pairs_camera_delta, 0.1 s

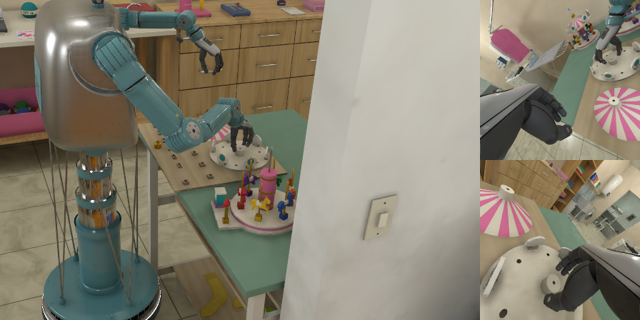R 1 -54 2163, -6 87 50, 62 -36 70, 50, tips 15 14 124, 21 79 126, 5 79 125. L -120 -363 2355, -3 86 51, -97 -14 18, 18, tips 15 -30 124, 21 -63 125, 4 -63 125. Base. Camera 1084, 7 -87 -50

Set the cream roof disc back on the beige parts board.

R: position x=-1 y=+14 z=+8 rotation rx=-0.3 ry=+0.1 rz=-0.2 thumb thumb_x=+0 thumb_y=+0 thumb_z=+0 index index_x=+0 index_y=+0 index_z=+0 middle middle_x=+0 middle_y=+0 middle_z=+0 | L: position x=+0 y=+0 z=+0 grip=+1 thumb thumb_x=+0 thumb_y=+0 thumb_z=+0 index index_x=+0 index_y=+0 index_z=+0 middle middle_x=+0 middle_y=+0 middle_z=+0 | base forward=+0 left=+0 turn_left=+0.0
